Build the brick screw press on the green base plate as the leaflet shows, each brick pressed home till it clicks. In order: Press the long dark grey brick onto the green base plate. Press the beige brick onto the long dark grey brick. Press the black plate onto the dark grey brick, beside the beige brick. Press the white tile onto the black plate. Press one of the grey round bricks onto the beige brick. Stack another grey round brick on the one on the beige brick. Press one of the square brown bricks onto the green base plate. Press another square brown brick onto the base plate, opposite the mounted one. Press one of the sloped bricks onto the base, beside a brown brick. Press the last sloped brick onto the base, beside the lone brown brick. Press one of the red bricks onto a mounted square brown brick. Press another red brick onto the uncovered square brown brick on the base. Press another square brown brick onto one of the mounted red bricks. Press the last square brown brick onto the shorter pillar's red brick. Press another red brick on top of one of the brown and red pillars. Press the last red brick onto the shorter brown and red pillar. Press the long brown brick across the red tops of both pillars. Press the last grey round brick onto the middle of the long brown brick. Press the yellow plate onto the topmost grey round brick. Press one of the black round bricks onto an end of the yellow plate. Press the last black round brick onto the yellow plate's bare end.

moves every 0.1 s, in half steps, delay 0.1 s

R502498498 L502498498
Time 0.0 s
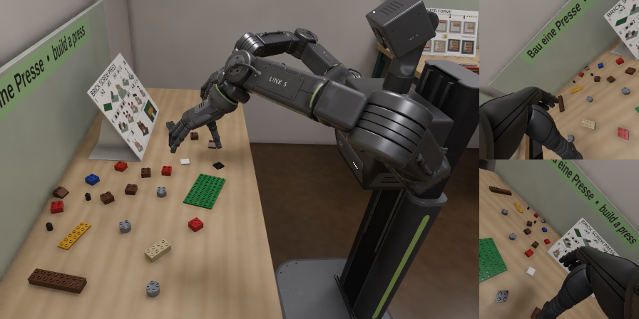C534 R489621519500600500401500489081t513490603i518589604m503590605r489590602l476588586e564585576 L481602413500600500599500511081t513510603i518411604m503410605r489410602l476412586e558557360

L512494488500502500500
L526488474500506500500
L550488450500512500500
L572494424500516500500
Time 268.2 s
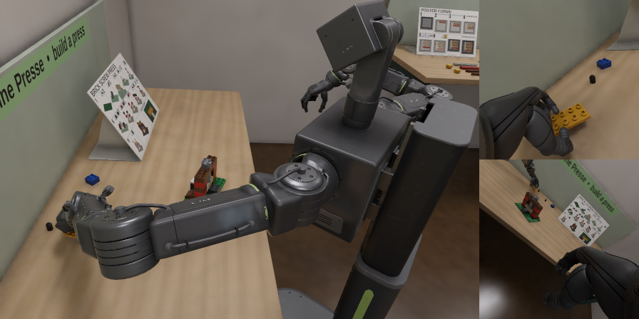C534 R577634540500600500400500501040t513513605i520565605m505565605r491534555l482533550e659603498 L404675420507594533595503470016t514481591i514442592m505463555r492467550l482467545e462604342

L608424570t500490496i502513494m500499498
L609428571t501488495i503514493
L611430573501500499500t501487494i503515492r499499499l500499499
L613434573t501486494i503516492
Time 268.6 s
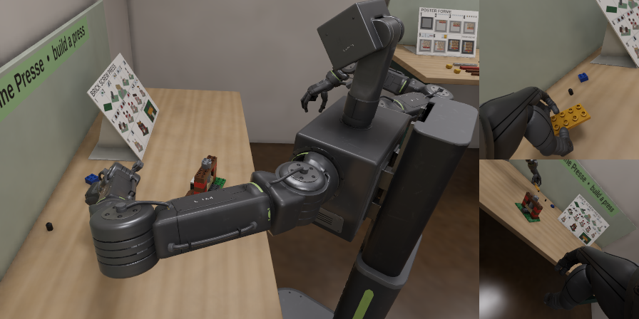C534 R577634540500600500400500501040t513513605i520565605m505565605r491534555l482533550e659603498 L421663431506594533596504471017t514481591i515442592m505462553r492466548l482466543e462601340

L615438575500498497500r500499499e482478546
Re499504501 L617440575r500499500e479474561
L617442575e477470571
L619448576500500500500e478474587
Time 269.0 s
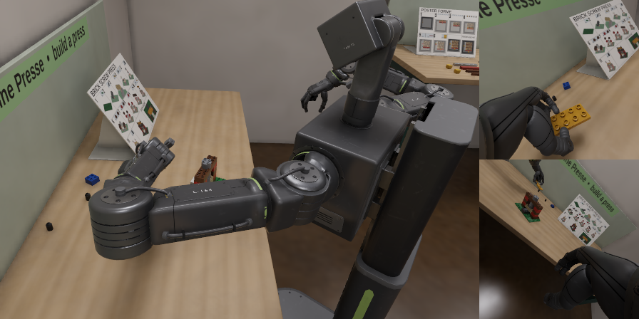C534 R577634540500600500400500501040t513513605i520565605m505565605r491534555l482533550e659602498 L439653444507594534596503473016t515481591i514443592m505462552r492465547l482465543e460597346

L619452576e480472598
L623460578500500500500e485460615
L623468578e494442629
L623484578499498499500e507422643
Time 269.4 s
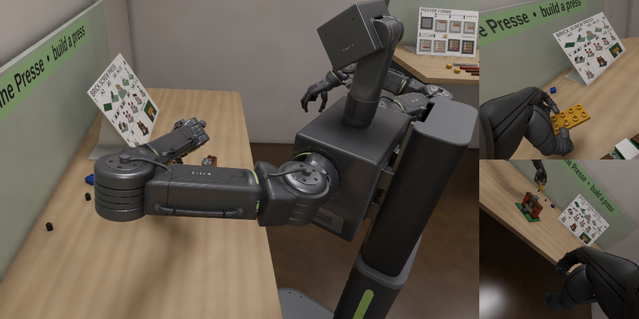C534 R577634540500600500400500501040t513513605i520565605m505565605r491534555l482533550e659603498 L459645457506594534596504473016t515481591i514443592m505462552r492464547l482465543e456593361

L620498575e525416654
L603518564500498500500e534426641
L581532549e538448621
L551536530e529474584
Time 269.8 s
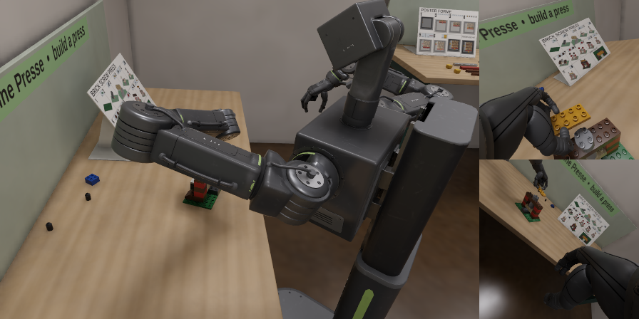C534 R577634540500600500400500501040t513513605i520565605m505565605r491534555l482533550e659603498 L478646469506594534596503474017t515481591i514443592m505462552r492464547l482465543e459580385

L530532516
Lt500487494i502514493r500499499
Lt500492496i502510495
L501502499t499494497i501508497
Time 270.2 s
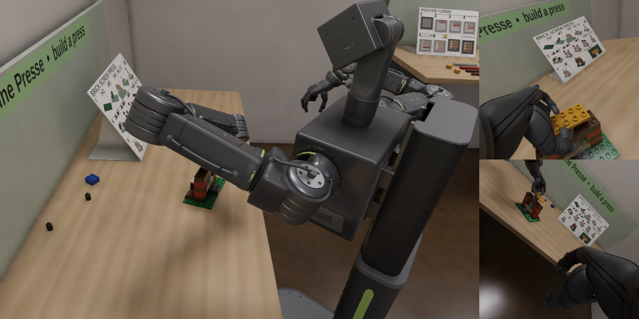C534 R577634540500600500400500501040t513513605i520565605m505565605r491534555l482533550e659603498 L483651472506594534597503474017t515481591i514443592m505462552r492464547l482465543e463577396

hold
hold
L500504494507504496500
L499508493514506495500
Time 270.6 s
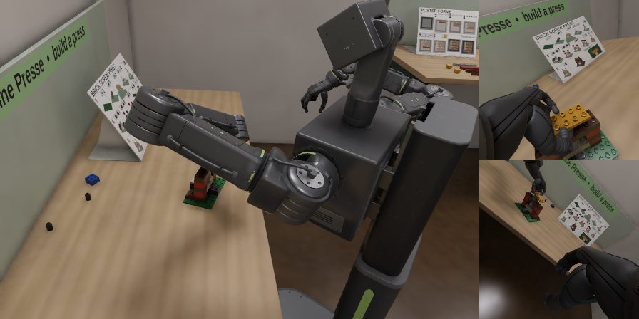C534 R577634540500600500400500501040t513513605i520565605m505565605r491534555l482533550e659603498 L483651472506594534596503474017t515481591i514442592m505462552r492464547l482465542e463578397

L498510491
L498508494509504498500
L500506497
L501508499
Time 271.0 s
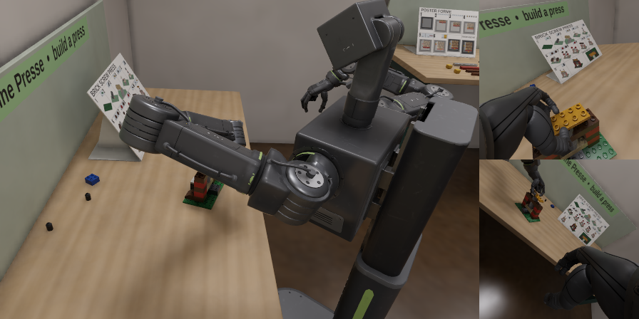C534 R577634540500600500400500501040t513513605i520565605m505565605r491534555l482533550e659603498 L483652472509591540596503471017t514481591i514442592m505462552r492464547l482465542e461580393

L501510499i502509496
L500514497t500492497i502511496
L499514499t500491496i502512495
L499516499t500489496i502514495
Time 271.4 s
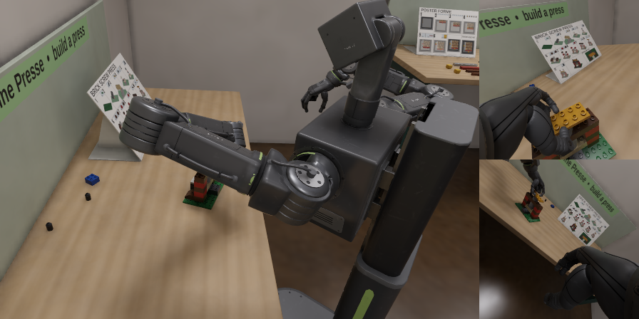C534 R577634540500600500400500501040t513513605i520565605m505565605r491534555l482533550e659603498 L483653472509591540596503471017t515481591i515442592m505462552r492464547l482465542e461581393

Lt499488496i502515495
Lt499486495i502516494
Lt499486495
hold
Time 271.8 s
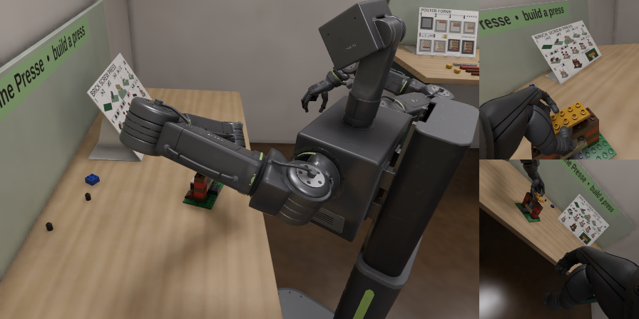C534 R577634540500600500400500501040t513513605i520565605m505565605r491534555l482533550e659603498 L483653472509591540596503471017t516481590i514442591m505462552r492464547l482465542e460582393

Li503516494
hold
L501510499
L501502499
L500496500
L500494500e504488502
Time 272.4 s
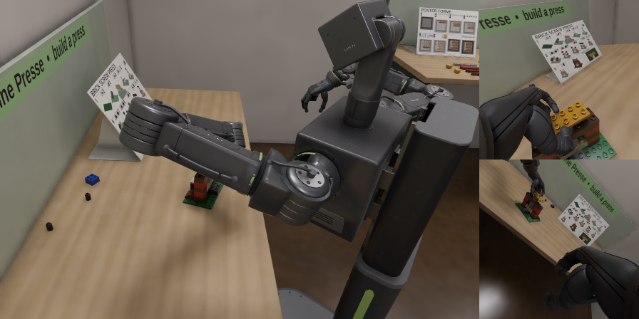C534 R577634540500600500400500501040t513513605i520565605m505565605r491534555l482533550e659603498 L483653472509591540596503471017t516481591i515442591m505462552r492464547l482465542e460582393

L501492499
L501488499
Lt501490496i501512495
L500492497t501494497i501508496
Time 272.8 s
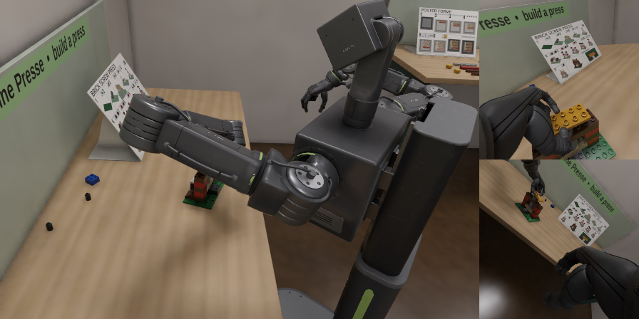C534 R577634540500600500400500501040t513513605i520565605m505565605r491534555l482533550e659603498 L483652472509591540596503471016t514481591i515442592m505462552r492464547l482465542e461580393

L500496497
hold
hold
L500502497
L500504497500498500500
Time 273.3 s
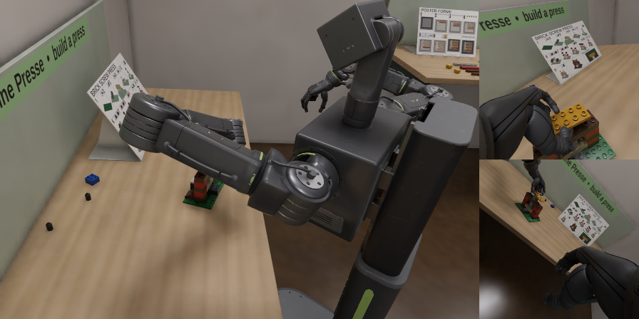C534 R577634540500600500400500501040t513513605i520565605m505565605r491534555l482533550e659603498 L483651472509591540596503471017t515481591i515442592m505462552r492464547l482465542e461579393

L500506497
L500506497
L500506497
L500508497
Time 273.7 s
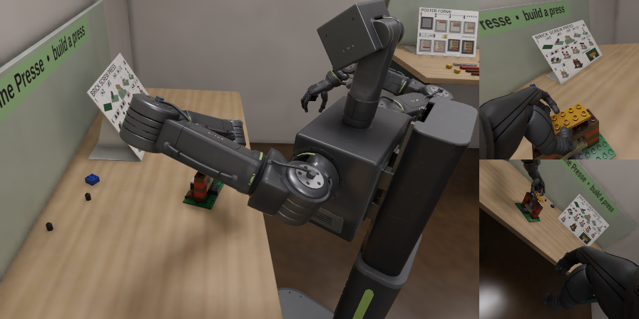C534 R577634540500600500400500501040t513513605i520565605m505565605r491534555l482533550e659603498 L483652472509591540596503472017t515481591i515442592m505462552r492464547l482465542e461580393

L500510497
L500512497
L500512497t500493497i501510496
L500512497t500491497i501511496
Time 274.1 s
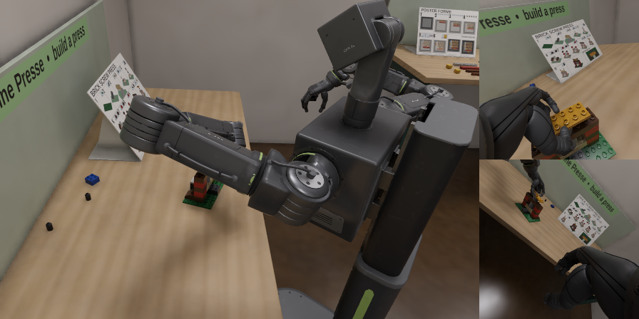C534 R577634540500600500400500501040t513513605i520565605m505565605r491534555l482533550e659603498 L483653472509591540596503472017t516481591i515442591m505462552r492464547l482465542e461581394

Lt500490497i501513496
Lt500488496i501514495
Lt500487495i502515494
Lt500486495i502516493
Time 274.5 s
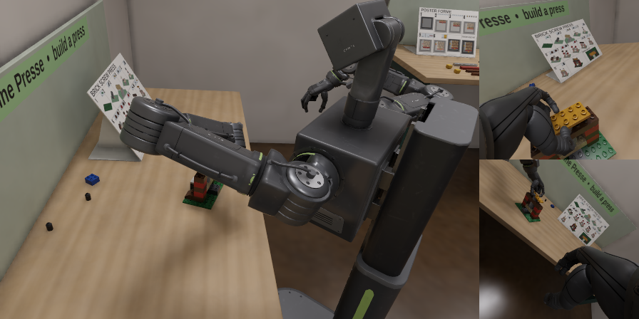C534 R577634540500600500400500501040t513513605i520565605m505565605r491534555l482533550e659603499 L483654472509591540596503472017t516481591i515442591m505462552r492464547l482465542e461582394

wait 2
L500502497t500493498i501509497
L500498497t501500500i501500500
Lt501501500i501499500
L500498497t500502500i500498500
Lt500503500i500497500
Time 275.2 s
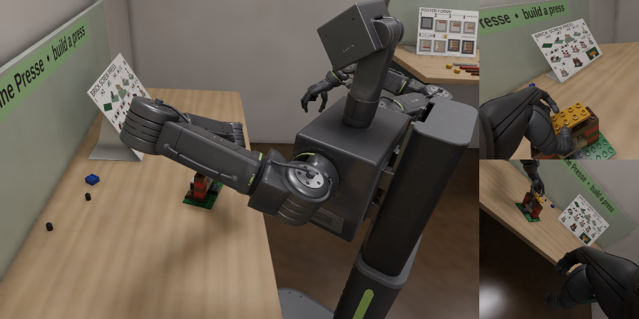C534 R577634540500600500400500501040t513513605i520565605m505565605r491534555l482533550e659603499 L483654472509591540596503472018t516482591i515442591m505462552r492464547l482465542e461581394

Lt500503500i500497500
L501492499t498504500i499495500m500501504r500502503l500500502
L501486501m500500505r500501503l500501503
L501484501t498501500i499497500m500500505r500502506l501502505
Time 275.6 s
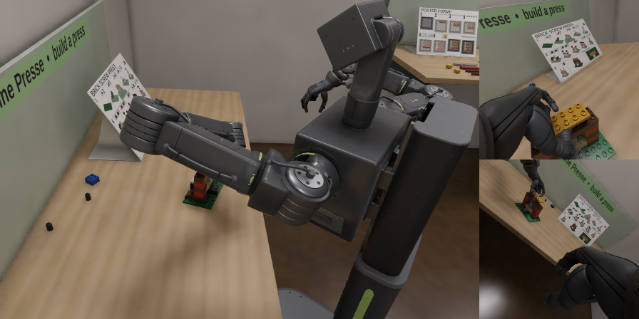C534 R577634540500600500400500501040t513513605i520565605m505565605r491534555l482533550e659603498 L483653472509591540596503472024t515486591i514437591m505463555r492465548l482465544e461581394

L500486500m500500505r500500504l500501503
Li499499500m500500504r500500502
Lm500501503r500500502l500500501
hold
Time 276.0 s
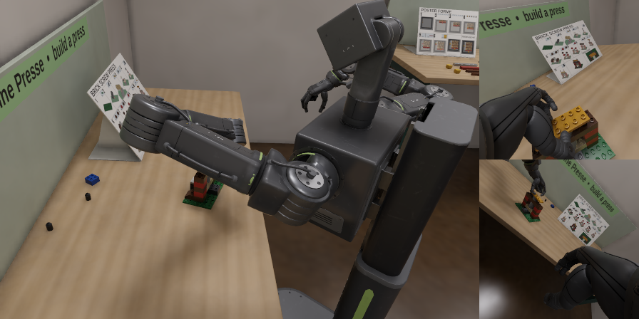C534 R577634540500600500400500501040t513513605i520565605m505565605r491534555l482533550e659603498 L483651472509591540596503472025t514487591i513435591m505463561r492465553l482467547e461580393

Lm500500501l501500501
Lm500500501r500500501l500500501
Lr500500501l500500501
Lt500494499i501505500l500500502
Lt501489499i502511500
Lt501489500i502512501
Li500505500
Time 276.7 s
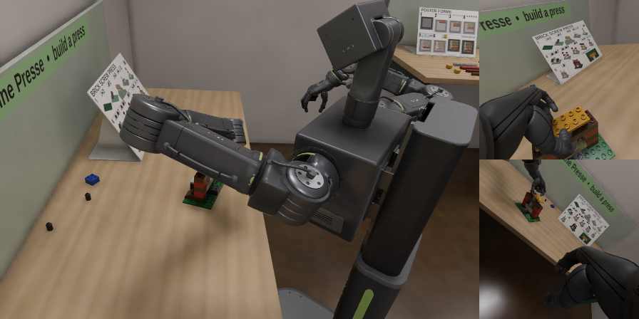C534 R577634540500600500400500501040t513513605i520565605m505565605r491534555l482533550e659603498 L483651472509591540596503472017t514481590i514440591m505464562r492466555l482467550e461580393

Lt500496500i500505500
Lt500501500i500502499
Lt499502498i501507497m500500499r500500499l501500499
Lt500501500i500501500m500499500r500501501l501500500
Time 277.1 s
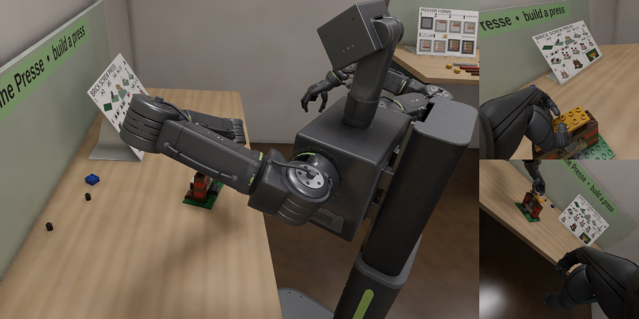C534 R577634540500600500400500501040t513513605i520565605m505565605r491534555l482533550e659603498 L483651472509591540596503472006t515474591i515447592m505464562r492466555l482467550e461580393

Lt500499499i500501500m500499500
Lt501493498i501505498m500500499r500500499l500500499
Lt500497501i500499501m500501500r500499500l499500500
Lt500497499i500503499r500500499l500500499
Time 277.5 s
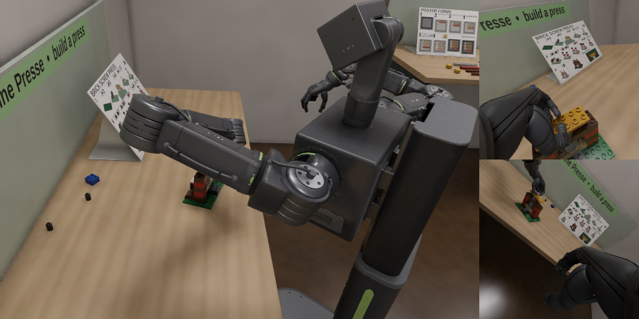C534 R577634540500600500400500501040t513513605i520565605m505565605r491534555l482533550e659603498 L483651472509591540596503472004t515473589i515451590m505463562r492466555l482467550e461580393

L500500497t500501502i499497502m500500501r500500501l500500501
L500504497t500501501
L500508497
L500512497
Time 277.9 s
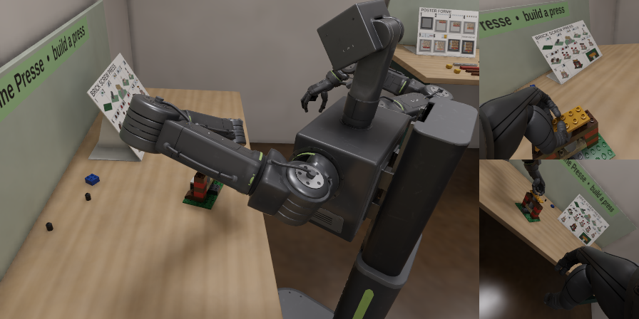C534 R577634540500600500400500501040t513513605i520565605m505565605r491534555l482533550e659603498 L483651472509591540596503472003t515472591i515450592m505464562r492466556l482467550e461580393

L500514497
L502518496e501506510
L501520499
L501518499
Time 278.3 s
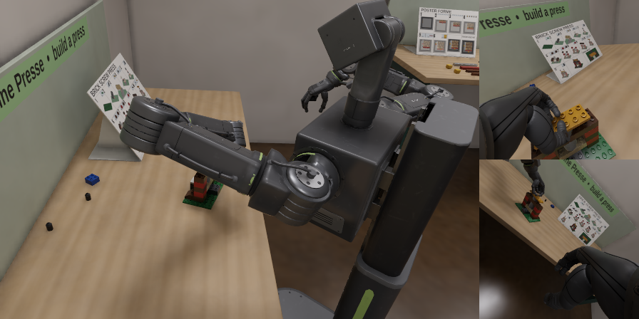C534 R577634540500600500400500501040t513513605i520565605m505565605r491534555l482533550e659603498 L483653472509591540596503472002t515471589i515450590m505464562r492466556l482467550e461581394

Li500498503
Li499497503
Lt498502503
Li499497504
L500514500t497505503i498494504
L500504500t497506504
L500494500t497507504i498493505
